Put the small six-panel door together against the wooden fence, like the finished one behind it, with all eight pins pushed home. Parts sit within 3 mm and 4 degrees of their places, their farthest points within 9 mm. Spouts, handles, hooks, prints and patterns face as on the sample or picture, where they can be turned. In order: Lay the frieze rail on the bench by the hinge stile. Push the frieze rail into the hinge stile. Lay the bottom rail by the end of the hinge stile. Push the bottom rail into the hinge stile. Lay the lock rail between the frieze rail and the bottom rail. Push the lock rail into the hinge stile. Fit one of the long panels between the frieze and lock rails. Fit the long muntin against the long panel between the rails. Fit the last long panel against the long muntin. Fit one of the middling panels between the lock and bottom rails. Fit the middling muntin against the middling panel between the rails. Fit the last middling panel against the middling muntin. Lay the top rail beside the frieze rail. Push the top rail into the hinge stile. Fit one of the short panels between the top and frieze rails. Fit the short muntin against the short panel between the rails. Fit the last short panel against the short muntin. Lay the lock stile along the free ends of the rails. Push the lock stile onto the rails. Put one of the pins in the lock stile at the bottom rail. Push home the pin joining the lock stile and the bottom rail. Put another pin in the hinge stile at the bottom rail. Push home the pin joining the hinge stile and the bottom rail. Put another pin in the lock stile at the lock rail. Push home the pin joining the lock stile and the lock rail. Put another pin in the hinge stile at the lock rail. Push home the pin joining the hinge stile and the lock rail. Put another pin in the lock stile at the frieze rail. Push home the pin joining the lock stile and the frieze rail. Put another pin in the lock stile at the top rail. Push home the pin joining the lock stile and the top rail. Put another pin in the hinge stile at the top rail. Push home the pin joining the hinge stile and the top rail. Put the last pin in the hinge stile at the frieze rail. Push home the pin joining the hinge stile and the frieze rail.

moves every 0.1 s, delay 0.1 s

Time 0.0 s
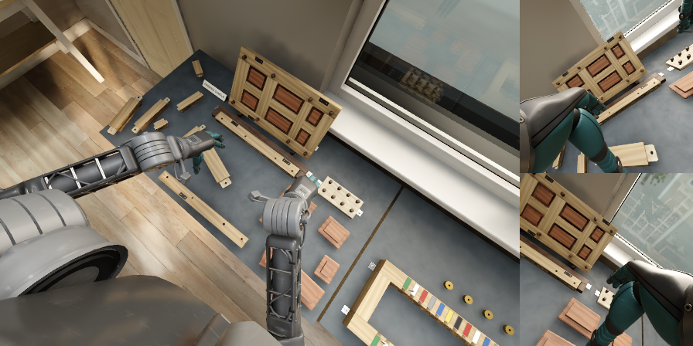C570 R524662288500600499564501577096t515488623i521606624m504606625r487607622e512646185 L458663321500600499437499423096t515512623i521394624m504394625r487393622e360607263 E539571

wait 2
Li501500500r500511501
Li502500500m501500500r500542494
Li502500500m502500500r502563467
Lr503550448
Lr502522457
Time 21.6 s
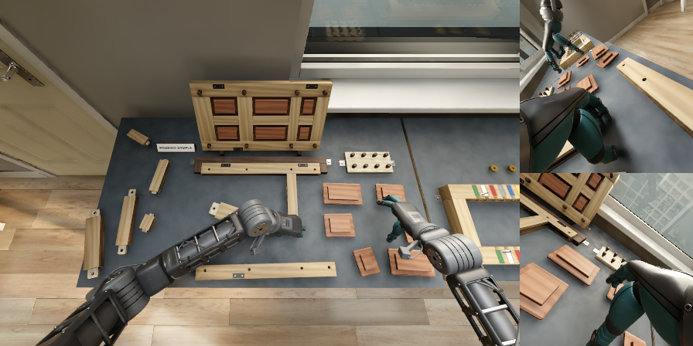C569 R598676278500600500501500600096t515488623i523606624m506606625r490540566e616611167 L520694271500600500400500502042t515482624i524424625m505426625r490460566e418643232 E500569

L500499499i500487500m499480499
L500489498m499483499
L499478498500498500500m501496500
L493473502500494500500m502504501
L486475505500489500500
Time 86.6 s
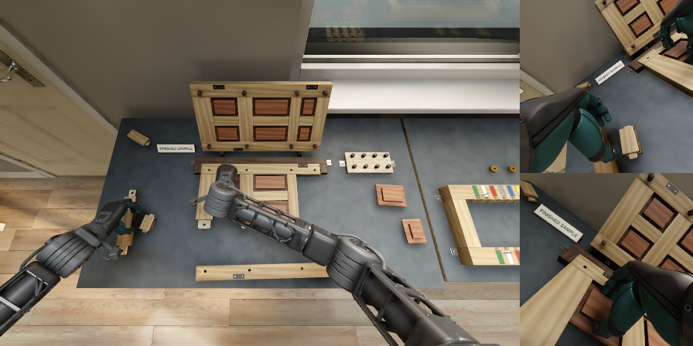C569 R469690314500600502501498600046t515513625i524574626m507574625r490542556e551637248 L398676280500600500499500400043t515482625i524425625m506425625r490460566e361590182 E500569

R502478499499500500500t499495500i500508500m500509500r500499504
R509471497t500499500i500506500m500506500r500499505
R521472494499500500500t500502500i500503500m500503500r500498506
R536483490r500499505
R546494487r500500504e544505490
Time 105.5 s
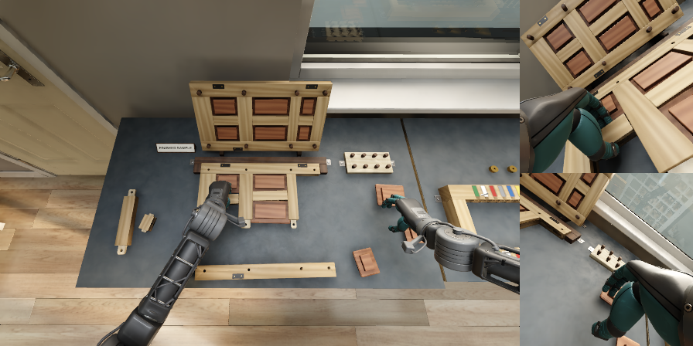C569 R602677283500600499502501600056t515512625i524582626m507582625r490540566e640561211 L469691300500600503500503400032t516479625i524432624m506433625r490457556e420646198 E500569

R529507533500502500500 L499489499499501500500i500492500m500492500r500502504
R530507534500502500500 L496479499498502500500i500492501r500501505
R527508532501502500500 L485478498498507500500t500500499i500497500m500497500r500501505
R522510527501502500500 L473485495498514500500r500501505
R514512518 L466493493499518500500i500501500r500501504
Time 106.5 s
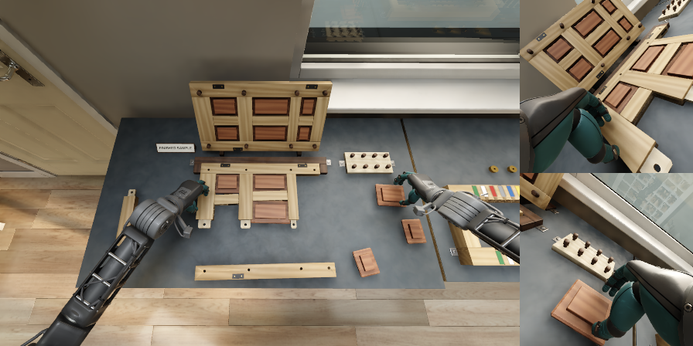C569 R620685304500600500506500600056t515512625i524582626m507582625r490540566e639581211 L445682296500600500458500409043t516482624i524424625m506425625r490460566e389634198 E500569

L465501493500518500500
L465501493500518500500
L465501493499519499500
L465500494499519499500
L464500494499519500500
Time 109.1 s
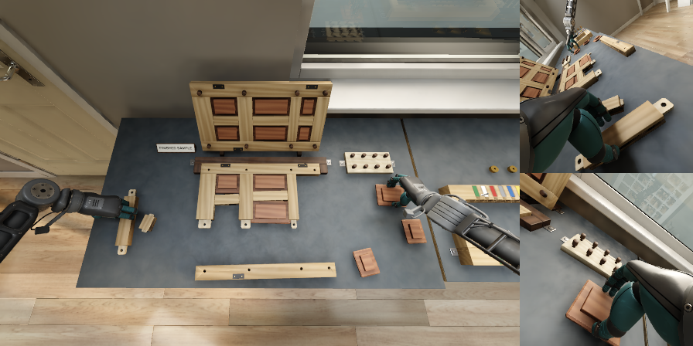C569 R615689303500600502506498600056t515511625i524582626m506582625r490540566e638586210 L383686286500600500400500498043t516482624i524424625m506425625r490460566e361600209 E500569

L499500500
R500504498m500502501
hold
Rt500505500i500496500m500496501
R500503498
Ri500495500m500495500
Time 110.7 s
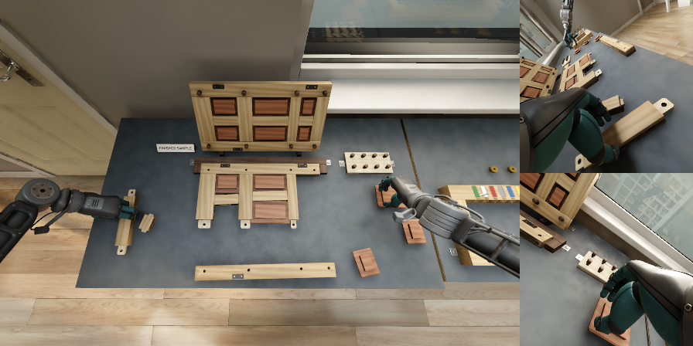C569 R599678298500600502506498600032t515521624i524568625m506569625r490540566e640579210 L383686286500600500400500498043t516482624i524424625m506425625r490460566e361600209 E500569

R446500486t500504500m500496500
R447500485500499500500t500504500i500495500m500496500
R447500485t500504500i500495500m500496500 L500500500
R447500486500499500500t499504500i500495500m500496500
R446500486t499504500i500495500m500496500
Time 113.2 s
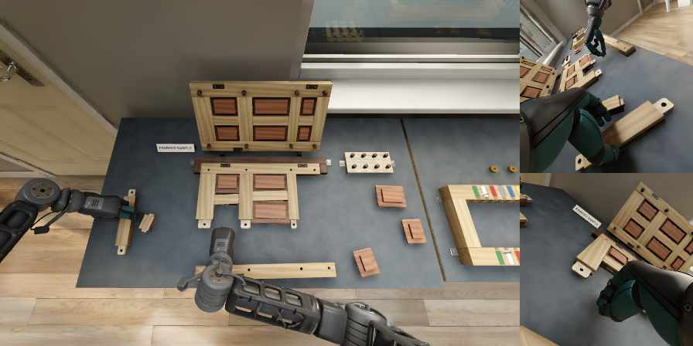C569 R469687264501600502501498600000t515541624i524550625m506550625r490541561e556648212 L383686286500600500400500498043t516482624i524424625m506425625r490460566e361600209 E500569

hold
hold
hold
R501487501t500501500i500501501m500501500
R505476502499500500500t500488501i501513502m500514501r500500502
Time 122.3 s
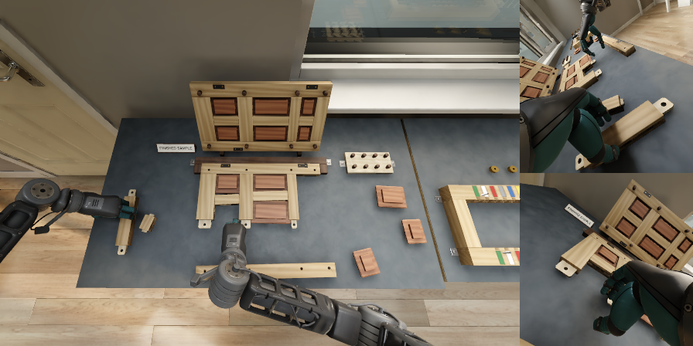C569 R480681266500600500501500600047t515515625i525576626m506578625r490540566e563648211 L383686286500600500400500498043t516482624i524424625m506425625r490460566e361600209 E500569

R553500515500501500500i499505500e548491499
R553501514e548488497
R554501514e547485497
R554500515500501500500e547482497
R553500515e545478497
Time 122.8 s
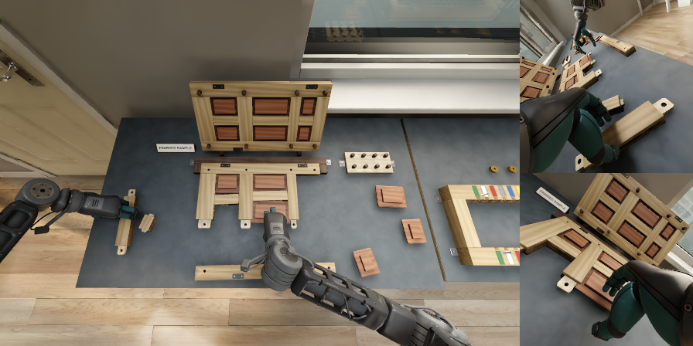C569 R509681274500600500502500600056t515511624i524582625m506583625r490540566e589643210 L383686286500600500400500498043t516482624i524424625m506425625r490460566e361600209 E500569

R553500515e544475497
R554501514500501500500e543471497
R554501514e542468497
R554500514500501499500e539465498
R554500514e537462498
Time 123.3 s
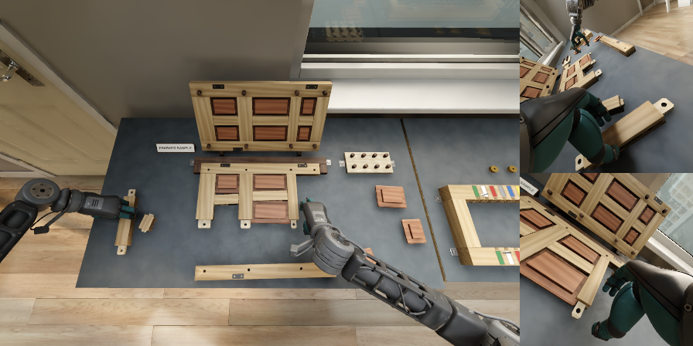C569 R538681281500600500503500600056t515511624i524582625m506583625r490540566e613628208 L383686286500600500400500498043t516482624i524424625m506425625r490460566e361600209 E500569

R553500514500501500500e534459499
R554501514
R554501515500501500500
R554501515
R553500514500501500500
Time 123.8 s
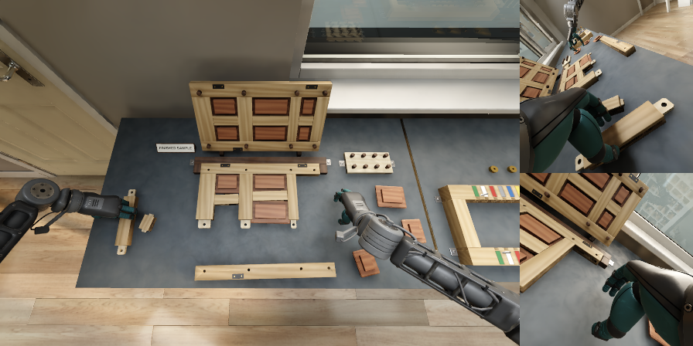C569 R567681289500600500504500600056t515511624i524582625m506583625r490540566e630606207 L383686286500600500400500498043t516482624i524424625m506425625r490460566e361600209 E500569

R554500514
R554500514500501500500
R554500514
R554500515500501500500
R553500514
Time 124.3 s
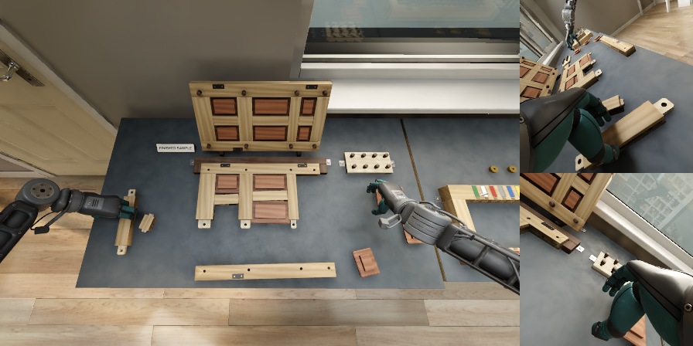C569 R596681296500600500505500600056t515511624i524582625m506583625r490540566e639585209 L383686286500600500400500498043t516482624i524424625m506425625r490460566e361600209 E500569

R549501513500501499500
R544503511
R531508508
R518511505
R507509502
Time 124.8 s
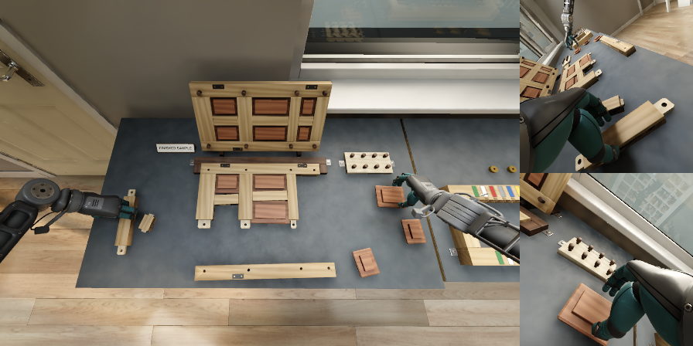C569 R618683302500600500506500600056t515511624i524582625m506583625r490540566e640578210 L384686286500600500400500498043t516482624i524424625m506425625r490460566e361600209 E500569

hold
hold
hold
R493505499501500500500
R488510499502499500500
R489513499
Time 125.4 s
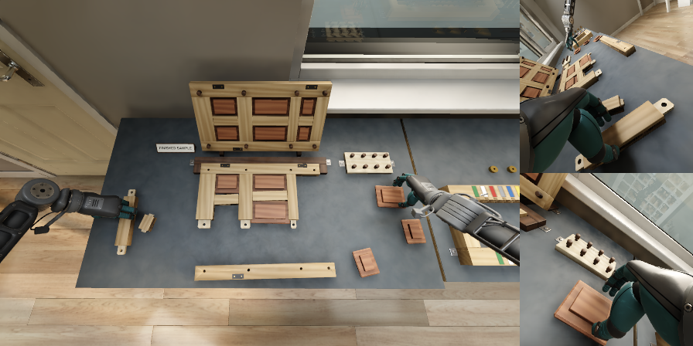C569 R618685302500600501506499600056t515511624i524582625m506583625r490540566e639581210 L384686286500600500400500498043t516482624i524424625m506425625r490460566e361600209 E500569

R495513499
R499508500
hold
hold
hold
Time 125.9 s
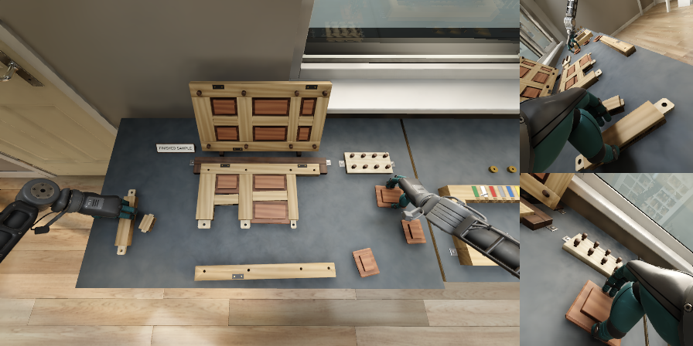C569 R615689302500600502505498600057t515510624i524582625m506581625r490540566e638587209 L384686286500600500400500498043t516482624i524424625m506425625r490460566e361600209 E500569

Rt500507500i500495500m500496500
R500503498
Rt500506500i500495500
Ri500495500m500496500
Rt500506500m500496501
Rt500501500m500496501
Ri500495500m500495500
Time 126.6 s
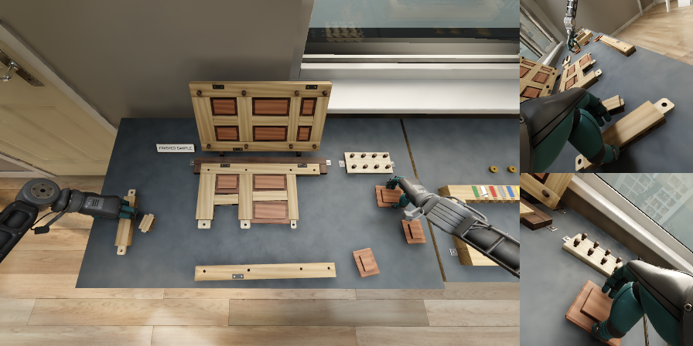C569 R615689302500600502506498600053t515511624i524580626m506576625r490540566e638586209 L384686286500600500400500498043t516482624i524424625m506425625r490460566e361600209 E500569

Ri500494500m500499500
Ri500494500
Ri500494500
Ri500498500m500499500
Rt500507500i499496499m500497499r500500499
Rt501513499i499494498m500494498r500500497
Rt501517498i499491498m500493498
Rr500500497
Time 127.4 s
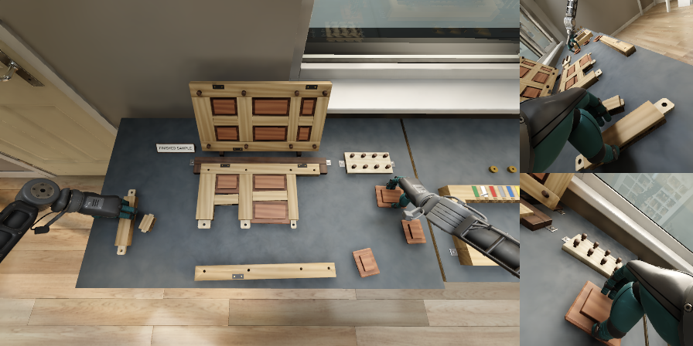C569 R615689302500600502506498600049t515510624i524574626m506574625r490540565e638587209 L384686286500600500400500498043t516482624i524424625m506425625r490460566e361600209 E500569

Rt501516498m500492498r500500497
R500497497i499490498m500492498
R501485497r500500497
R494475498
R480471496r500501497
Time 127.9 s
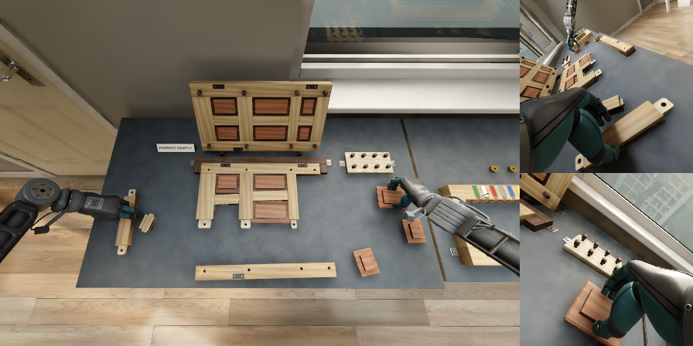C569 R615686301500600502506498600043t515514624i524572625m507572625r490540560e639583209 L383686286500600500400500498043t516482624i524424625m506425625r490460566e361600209 E500569

R464479491
R453491487
R448498486t501515498r500501498
R446499486500499501500
R446499486
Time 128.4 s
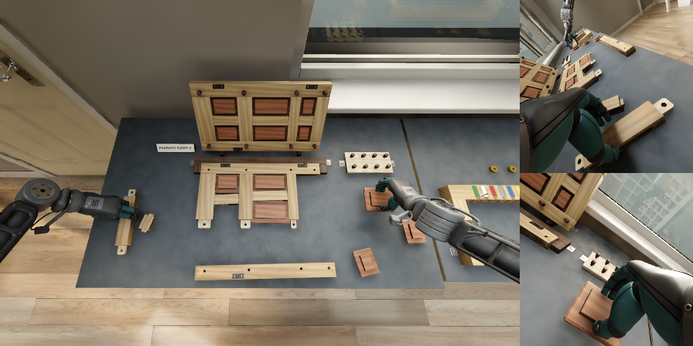C569 R596678297501600502506498600043t515514624i524572625m507572625r490542557e639581209 L383686286500600500400500498043t516482624i524424625m506425625r490460566e361600209 E500569

R447500486500499500500e489539496
R447500485500499500500e485542497
R446500486e482544497
R446500485
R447500486500499500500
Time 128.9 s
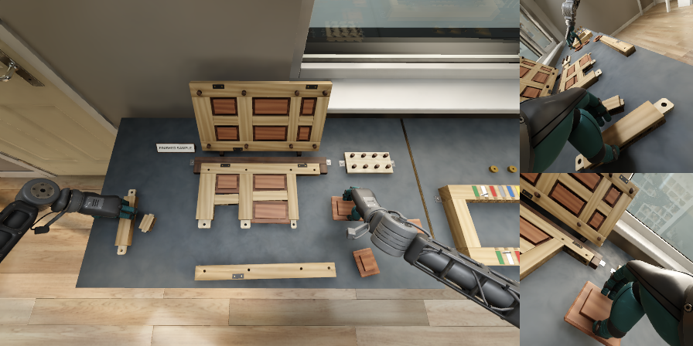C569 R567678289500600502504498600043t515514624i524572625m507572625r490542556e633602207 L383686286500600500400500498043t516482624i524424625m506425625r490460566e361600209 E500569

R447500486
R447499486500499500500
R447499486
R447500485500499501500e462536504
R447500486e460533505
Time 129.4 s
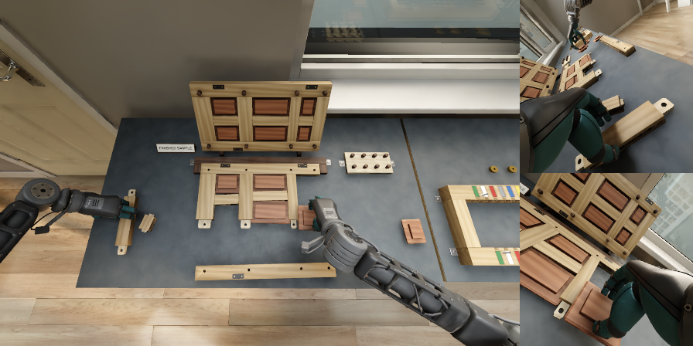C569 R539678282500600502503498600043t515514624i524572625m507572625r490542556e615626207 L383686286500600500400500498043t516482624i524424625m506425625r490460566e361600209 E500569

R447500486500499500500e457530504
R447499486e455526504
R447499485500499500500e454523503
R448500485e454520503
R448500486e453516503
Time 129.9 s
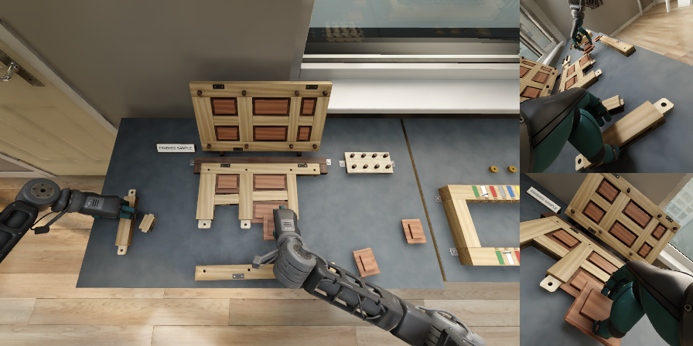C569 R510678274500600502502498600043t515514624i524572625m507572625r490542556e592642209 L383686286500600500400500498043t516482624i524424625m506425625r490460566e361600209 E500569

R447499486500499500500e453513503
R447499485e453509503
R447501485500499501500e454506502
R448502486e454504501
R458510489e464502500
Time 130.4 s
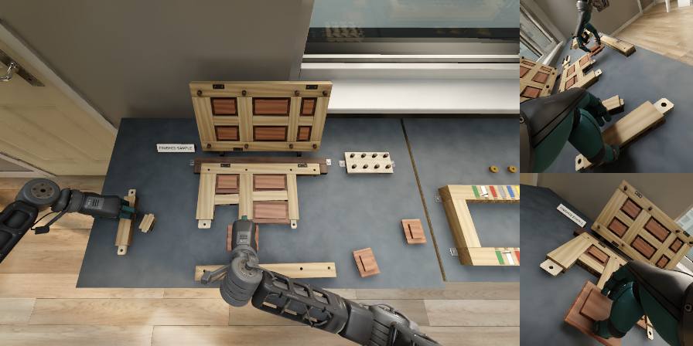C569 R482678267500600502501498600043t515514624i524572625m507572625r490542556e566648211 L383686286500600500400500498043t516482624i524424625m506425625r490460566e361600209 E500569

R475522493e481500499
R490528497
R498525499
R500516500
hold
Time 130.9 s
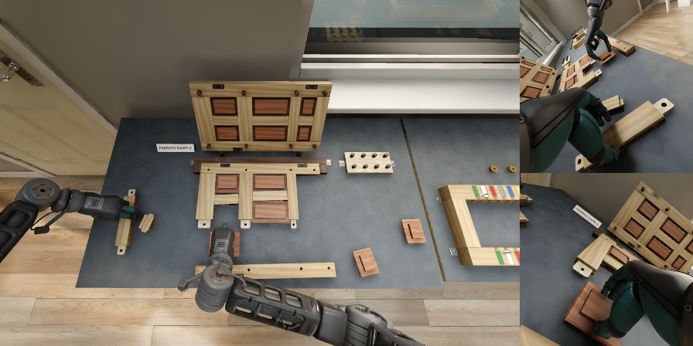C569 R469688264500600502501498600043t515514624i524572625m507572625r490542556e556648210 L384686286500600500400500498043t516482624i524424625m506425625r490460566e361600209 E500569

R501502500
hold
hold
R500501502 Lt499504500i500496500m500495500
R500500506 L500501499
R500500512501501500500i499492499r500501500 L499504495500499500500
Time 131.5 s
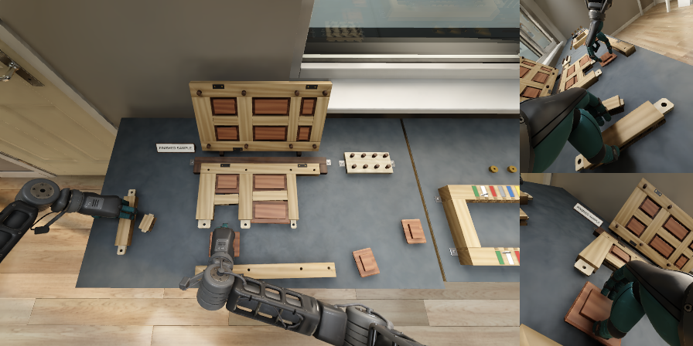C569 R469690264499600501501499600043t515513624i524571625m507572625r490542556e556648210 L383686286500600500400500498047t515484624i524422625m506422625r490460566e361600209 E500569

R500500517 L499508492
R500500518 L500511493500499500500
R501500519 L500511497
R501500521 L500511500
R500500523e496498515 L500509500
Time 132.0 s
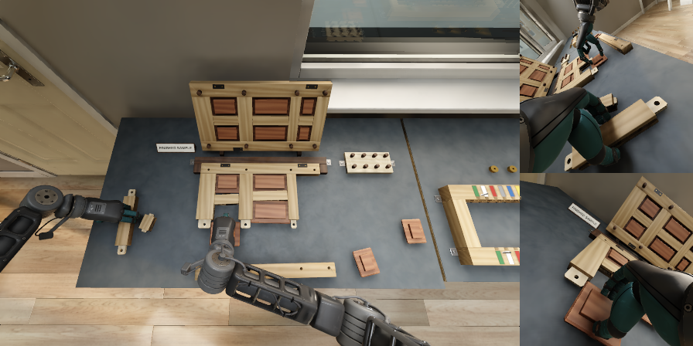C569 R469689273499600502502498600043t515513624i524571625m507572625r490543556e555648214 L383690283500600500400500497051t515486624i524421625m506420625r490460566e361601208 E500569

R499500529e495497519 L500506500
R499499534
R499499530 L500500501
R499499522
R500499516
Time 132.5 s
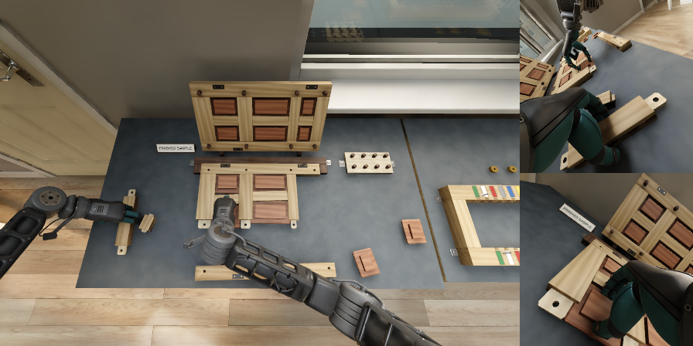C569 R469690288499600501501499600043t515513624i523571626m507571625r490543556e552646222 L383693283500600500400500497051t515486624i524421625m506420625r490460566e362604208 E500569

R500499514t502517498i500494498m499497499
R500499512
hold
hold
hold
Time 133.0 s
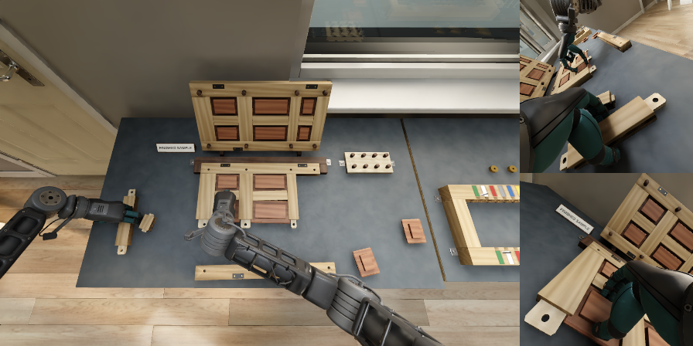C569 R469689292499600502501498600043t515511624i524569625m506569624r490543556e551646225 L383693283500600500400500497051t515486624i524421625m506420625r490460566e362604208 E500569

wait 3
L499499502
R501500501500500499500
hold
R501500501500500500500
hold
Rt501509500i500497500m500499500 Lt500494500i500505500m500504500
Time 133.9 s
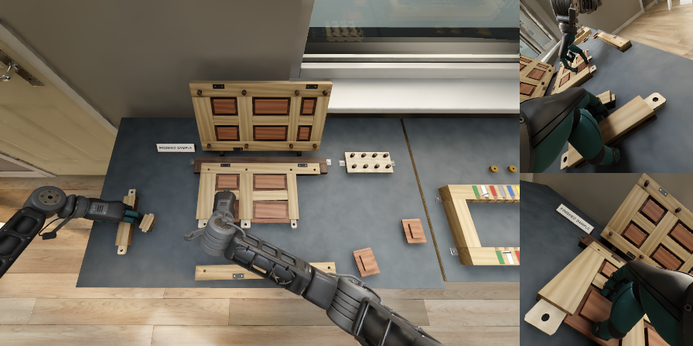C569 R469689292500600502501498600043t515511624i524570625m506569624r490543556e551646225 L383692283500600500400500497051t515486624i524421625m506420625r490460566e362604208 E500569

Rt499500500i500499500m500499500
Rt500498500i500502500m500502500 Li500505500m500504500
Rt500497500i500505500m500505500 Lt500496500i500505500m500504500
R500500500t500497500i500512500m500512501r500499502 Lm500504500
Ri500515500m500514501r500498506 Lt500497500i500505500m500504500
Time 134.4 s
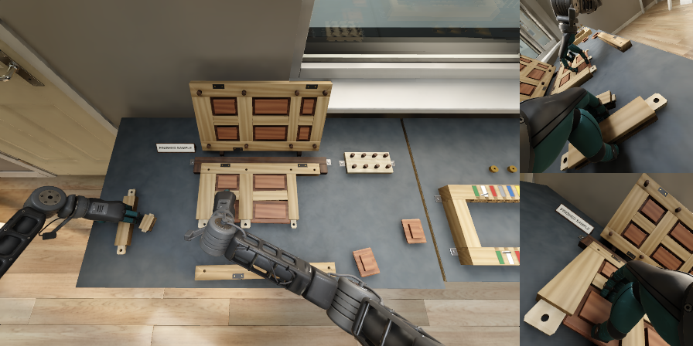C569 R469689292500600502501498600047t514508624i524570625m506570623r490543556e551646225 L383692283500600500400500497039t515480624i524426625m506425625r490460566e362604208 E500569

Rt501502500i500515500m500515501r500497507 Lt500502500i500499500m500504500
Rt501505500i500514501m501514502r500498506 Lm500501500
Ri500513501m501513502r500499504 Lt501485497i499507498m500505498r500500499
Rt500503500i500513500m501513502r500500503 Lt503468491i498516496m500512495r500500497
Ri501513500m501513502 Lt505459484i498521494m499519493
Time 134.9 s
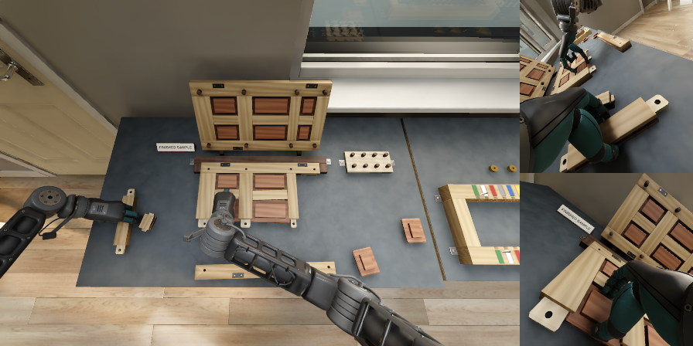C569 R468689291500600502501498600053t515510624i523578625m506578624r490540564e551646225 L383693283500600500400500497036t515480624i524428625m506429625r490460566e362603208 E500569

Ri501514500m502514502 Lt504462485i498521494m499519493r500500497
R503495506m502514502 L500492503t504462485i498522494m499520493r500500497
R504484505499500500500i501514500m502515502 L500480503500500499500r500500497
R514478503 L508473504500500498500m500520492r500500497
R529483493498498500500i500500499m500500499e528503495 L523473504500500497500
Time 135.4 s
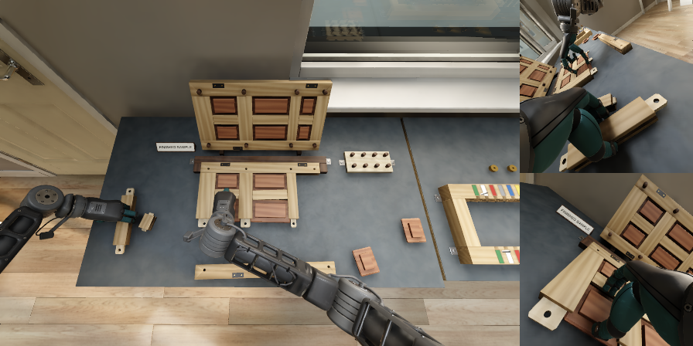C569 R469686291500600501501499600062t515511624i524588626m507589626r490540566e551646225 L383689283500600500400500497032t515476624i524429625m505429625r490459561e361601208 E500569

R544493482i500491500m499491499e542503488 L540482501r500499497e496490501
R550498481499498499500i500491500m499490499 L551492502
R551500483500497500500i500494500m499493500 L554497505
R550501483500497500500 L555499505r500499499
R551501481500498500500 L556500503500501500500
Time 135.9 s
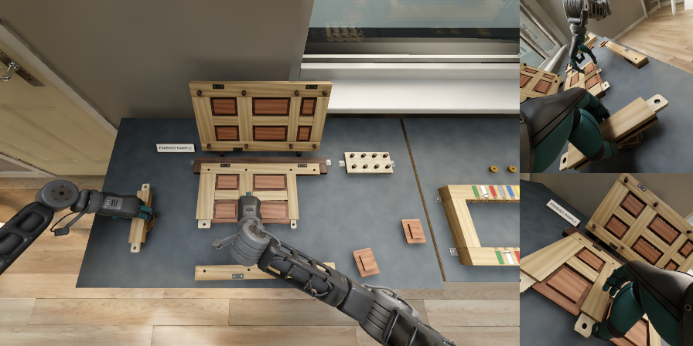C569 R491681284500600500497500600057t515512624i524583625m506583625r490540566e572646218 L404681285503600500400503497032t515477624i524430625m507429625r490459557e360599208 E500569

R551501482499498500500e554484482 L556500504
R550501483500497500500e555479484 L555499505r499499499
R551500484500497499500e554473483 L555499505
R551501482e553467482 L555500504
R551501482499498500500 L555500504
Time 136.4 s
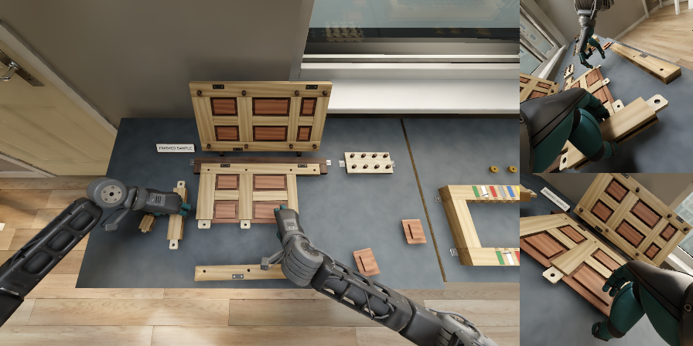C569 R518681274500600500492500600056t515512624i524582625m506582625r490540566e601637207 L434681287502600499400502498032t515477624i524430625m507429625r489457556e368612214 E500569

R551501483500497500500 L555499505
R551500483500497500500 L555499504501501499500
R551501482 L555499504
R551501482500498500500 L555500504
R551500483500498500500 L555500505
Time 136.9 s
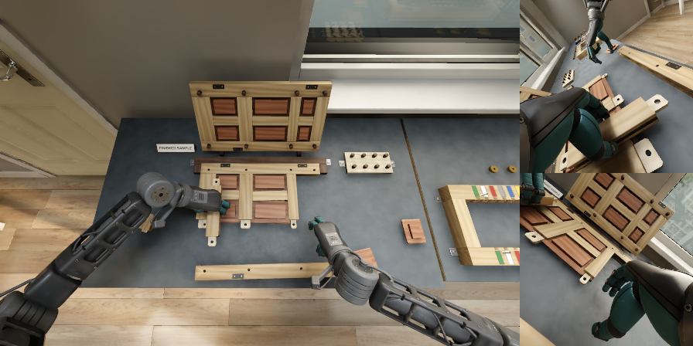C569 R545682264500600500488500599056t515512624i524582625m506582625r490540566e628610200 L464681289503600500400503499032t515477624i524430625m507429625r489457556e382627223 E500569

R552500483500498500500 L555499504
R552500483500497500500 L554499504
R551500483 L554499505
R549501484499498499500 L555500505
R545502485499498499500 L555499504500501500500
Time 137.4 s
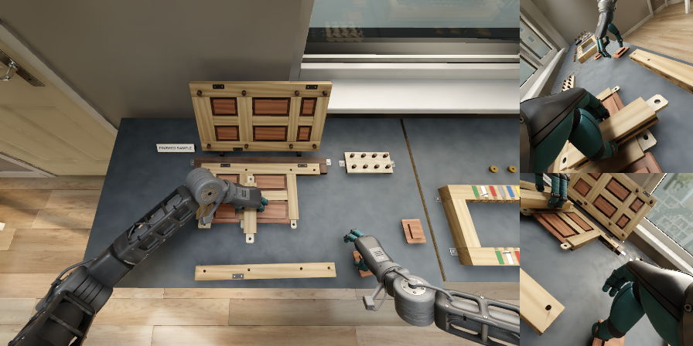C569 R572681255499600501483499599056t515512624i524582625m506582625r490540566e640572209 L493681291503600500400503499032t515477624i524430625m507429625r489457556e402636234 E500569

R535505488500498500500 L555499504
R523510492 L554499504
R512510495 L554500504
R504505498 L554500504
L555500505
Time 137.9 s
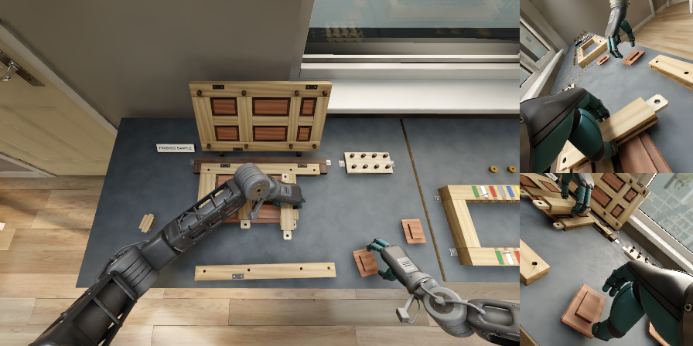C569 R588685249500600500480500598056t515512624i524582625m506582625r490540566e640560215 L523681293503600499400503500032t515477624i524430625m507429625r489457556e426639244 E500569

L555500505
L545509503501501500500e535489515
L527523501e517489515
L510529501e504491513
L501525501e498493510
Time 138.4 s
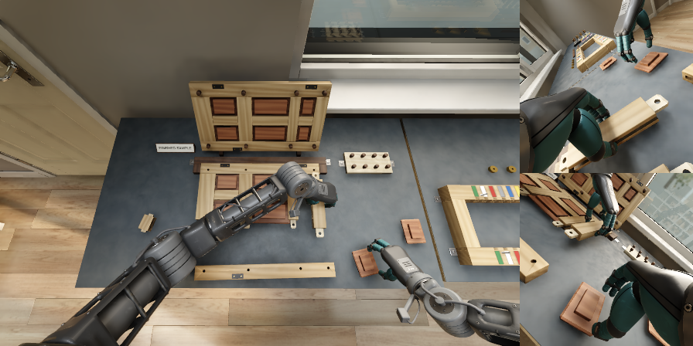C569 R588685249500600500480500598056t515512624i524582625m506582625r490540566e640560215 L548686294502600500400502501032t515477624i524430625m507429625r489457556e446634252 E500569

L499516501e496496507
L499507500e497498503
hold
hold
hold
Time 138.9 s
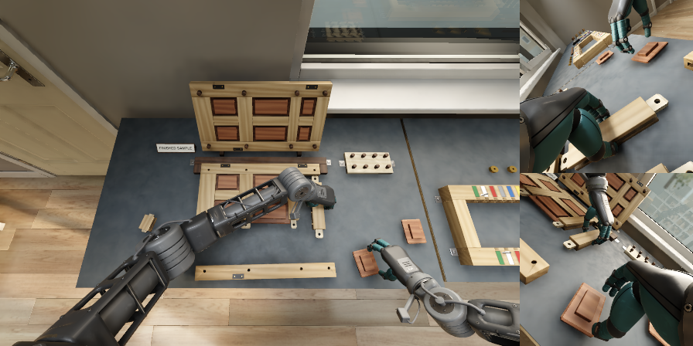C569 R588685249500600500480500598056t515512624i524582625m506582625r490540566e640560215 L549693294503600500400503501032t515477624i524430625m507429625r489457556e445632255 E500569

R491504496501499500500 L499500501500499500500
R484508494502498500500 L499498503
R485512494501498501500 L499498506500499500500
R493512498 L500498508e500495507
R499508500 L501498506e499495507
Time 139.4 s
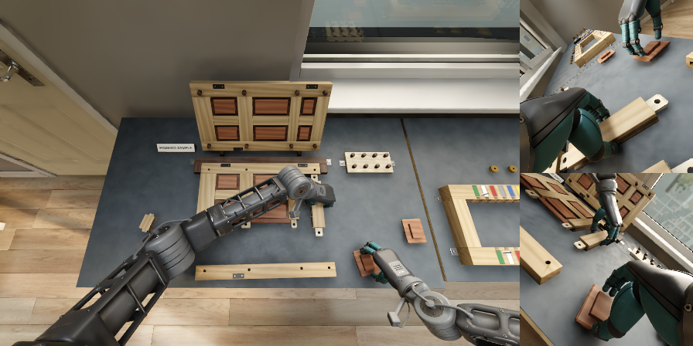C569 R583689247499600502478498598056t515512624i524582625m506582625r490540566e641566212 L548693296503600500400503500032t515477624i524430625m507429625r489457556e445632255 E500569

hold
R500503500500500500500
hold
Rt500501500i500500501
Lt502470490i498517495m499515494
Rm500501501 L500499503t501490498i499506499m500505499
L500499502t500501500i500499500m500499500
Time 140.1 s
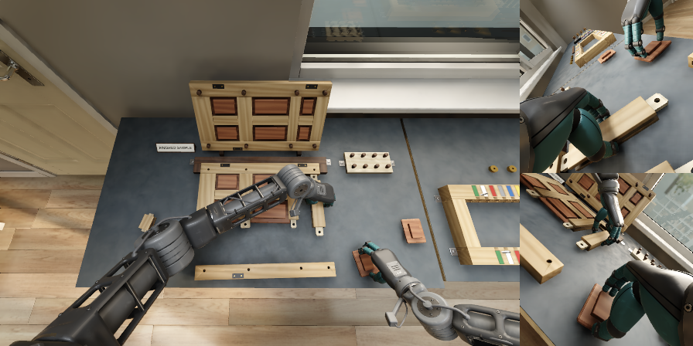C569 R583689247499600503478497597055t515511624i524582626m506581625r490540566e640568210 L548692296503600499400503500033t516477624i524430625m507429625r489457556e445631257 E500569

Lt500503500i500497500m500497500
Lt500504500i500495500m500495500
Rt500502500m501502501 Lt499507500i499492500m500492500r500502504
L500500498i499495500m499496500r500501505
L500500487t499503500r501501505
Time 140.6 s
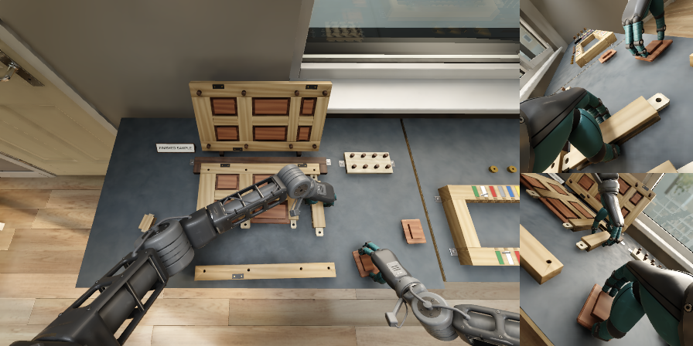C569 R583689247499600503478497597055t515511624i524581626m506581625r490540566e640568210 L548692297503600500400503499044t516482624i524423626m507423625r489457557e445631257 E500569

Rm500503501 L499501473r501501505
Ri499501499 L499501459500501501500t500499500i500501500r500501505
L500501450t500499500r500501504
L501501446500501502500
L499501447
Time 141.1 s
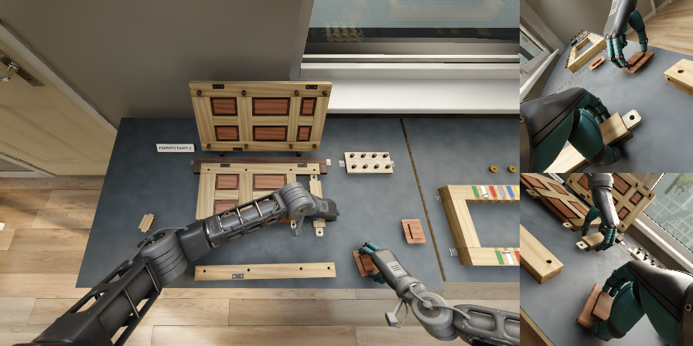C569 R583689247499600503478497597055t515511624i523582625m506581625r490540566e640568210 L549692281502600500400502500049t515485624i524422626m506422625r490459565e440636251 E500569

Rt501502501m501504502 L489500461
L478501478
L478501496
L486500508
Rt500502500 L492499515
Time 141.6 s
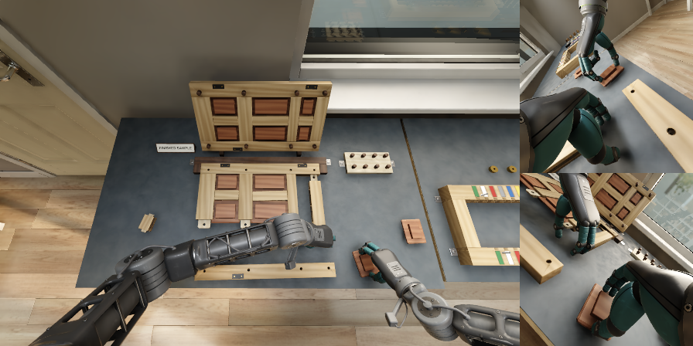C569 R583689247499600503478497597055t515512625i523582625m507581625r490540566e640568210 L542693264500600500400500501048t515485624i524422626m506422625r490460566e431640243 E500569

Rm500504501 L495500518
Rt500501499 L496500522
Rt500500499 L497499526
Rt500499499 L497499527
Ri501499501 L497499529m494504500
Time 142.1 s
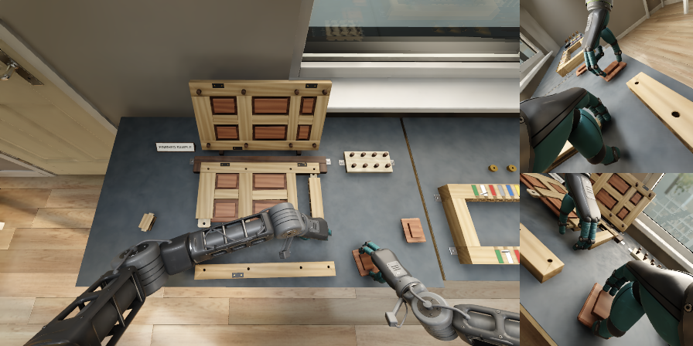C569 R583689247500600503478497597054t515514624i523583625m506584625r490540566e640568211 L540693269501600499400501503050t515485624i524422626m511419625r490460566e430638247 E500569

Rt500499500m500500501 L497499526
Rt500499500 L498500513m494506499
Ri500499500 L499500507501497501500m493507499
L499499502m493507499
Rt500500501m500500502 L499499502m494507499
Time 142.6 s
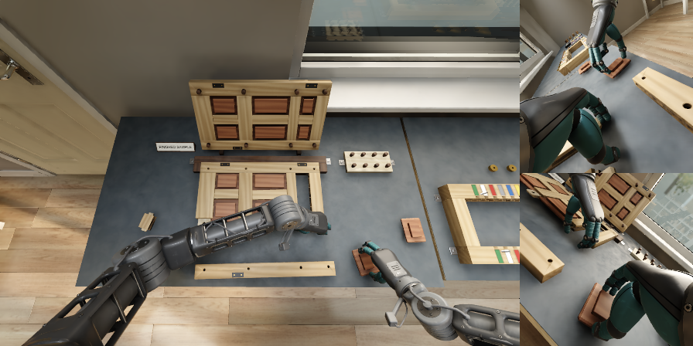C569 R583689247499600503478497597056t515512624i524583626m506583625r490540566e640568211 L540693273501600499400501503050t515485624i524422626m509419625r490460566e431637249 E500569

Ri500499500
L498500506m497506499
hold
Rt500504500i500495500m500495501 Lm498505499
R500503501m500494500 L499499504
